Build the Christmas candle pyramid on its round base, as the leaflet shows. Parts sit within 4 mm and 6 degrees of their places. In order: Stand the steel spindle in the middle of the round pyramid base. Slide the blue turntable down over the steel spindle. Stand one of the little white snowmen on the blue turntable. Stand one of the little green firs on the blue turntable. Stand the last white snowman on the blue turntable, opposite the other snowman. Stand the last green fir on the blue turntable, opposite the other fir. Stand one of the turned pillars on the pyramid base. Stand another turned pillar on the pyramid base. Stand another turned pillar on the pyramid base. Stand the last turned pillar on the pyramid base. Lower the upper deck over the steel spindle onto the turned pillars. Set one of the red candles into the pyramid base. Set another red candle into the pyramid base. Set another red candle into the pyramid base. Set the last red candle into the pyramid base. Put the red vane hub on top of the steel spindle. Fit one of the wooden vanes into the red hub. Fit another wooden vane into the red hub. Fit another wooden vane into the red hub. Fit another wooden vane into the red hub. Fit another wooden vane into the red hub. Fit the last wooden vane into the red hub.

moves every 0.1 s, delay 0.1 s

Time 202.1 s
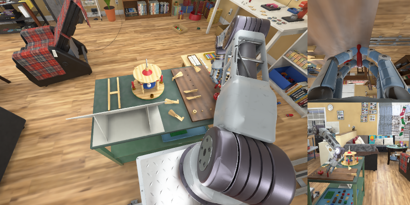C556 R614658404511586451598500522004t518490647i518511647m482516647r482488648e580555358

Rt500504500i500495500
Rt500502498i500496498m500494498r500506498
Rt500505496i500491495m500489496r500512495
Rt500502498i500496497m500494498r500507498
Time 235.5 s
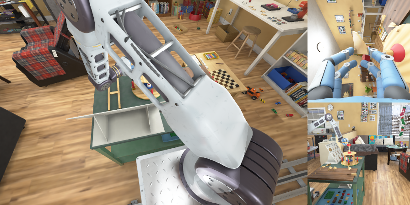C556 R484604393569505572498600495017t519483646i518516646m482512645r482488645e474517320

R500492500
R500494500
hold
hold
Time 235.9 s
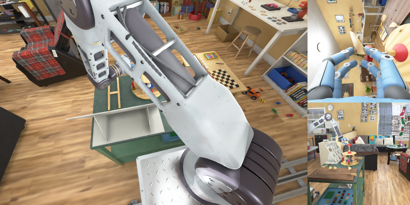C556 R484601393569505572498600495017t518483646i518516646m482512645r482488645e475515319

hold
hold
R499500499499501500500
R498501498498502500500t500503499i499494498
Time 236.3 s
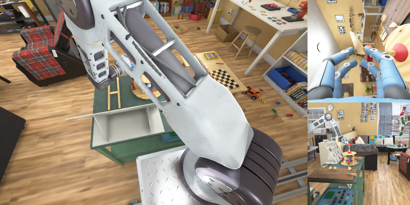C556 R484601393569505572498600495017t518483646i518516646m482512645r482488645e475515319

R497503498498503500500
R498505499
R499505500
R500503500
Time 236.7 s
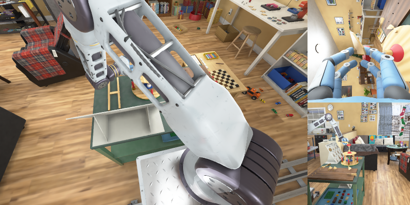C556 R483603393572507570498600493017t518483646i518516646m482512645r482488645e474516319

R500502500
hold
hold
hold
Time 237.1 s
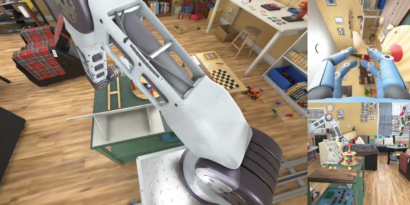C556 R483604393572507570498600493017t519482646i518516646m482512645r482488645e473517319

hold
R500496500
R500492500
R500494500
R500498500
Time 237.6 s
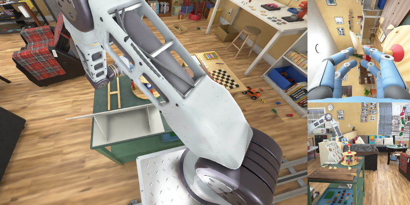C556 R483602393572507570498600493017t519482646i518516646m482512645r482488645e474516319

hold
hold
hold
R501501501501501499500
R501503502502502499500
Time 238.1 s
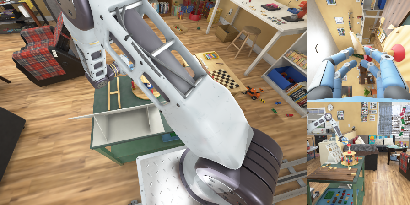C556 R483601393572507570498600493017t519482646i518516646m482512645r482488645e474515319

R500505502503502499500
R500506502503502499500
R501506501
R501505501
